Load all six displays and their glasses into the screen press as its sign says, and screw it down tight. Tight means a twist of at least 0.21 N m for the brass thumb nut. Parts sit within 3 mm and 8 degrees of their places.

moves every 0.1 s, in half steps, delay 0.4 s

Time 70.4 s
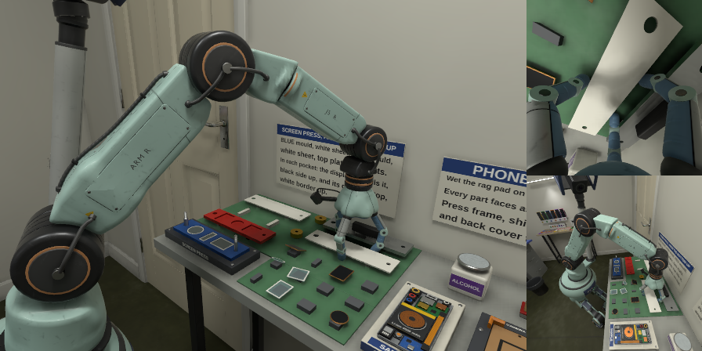C519 R551609423500600500566500575080t500452647i541524646m458524647e480508389

Rt500507499i493495499m507496499
Rm507496499
hold
hold
R494478501
R484454503
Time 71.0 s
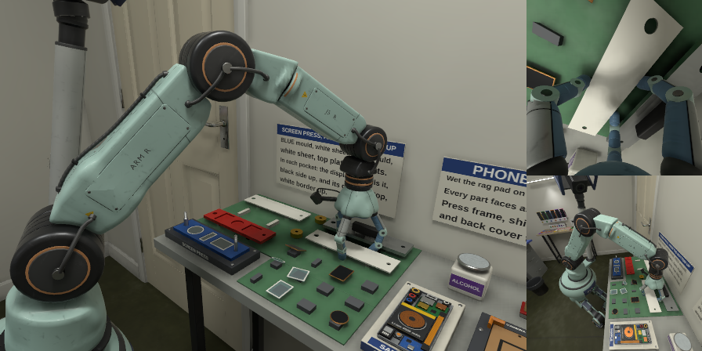C519 R551609423500600500566500575073t500454647i537523646m462523646e480508389

R452440506
R418438507
R396450509
R387466512
R381480513
R379488514
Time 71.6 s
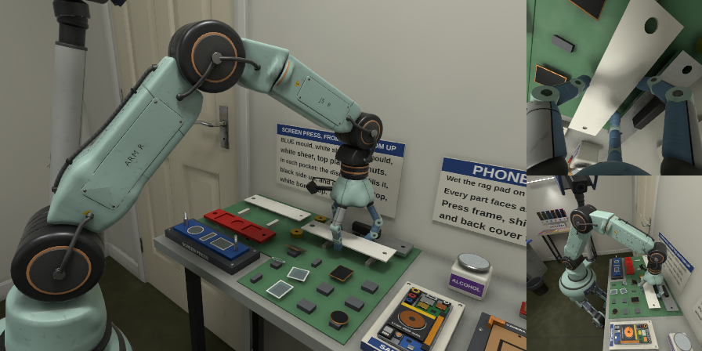C519 R546601424500600500566500575071t500455646i536522646m465523646e474503388

R379492514
R379496514
R378498512
R378500512
R381500513
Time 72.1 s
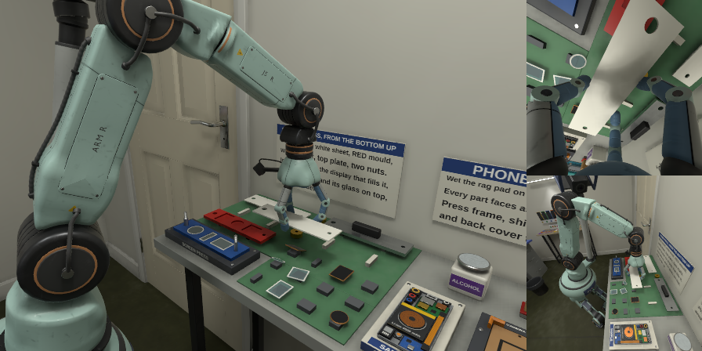C519 R515592426501600500566500575071t500455646i536522646m465523646e453489380

R387500514
R411500511502498502500
R440502506
R470502503
R490500502
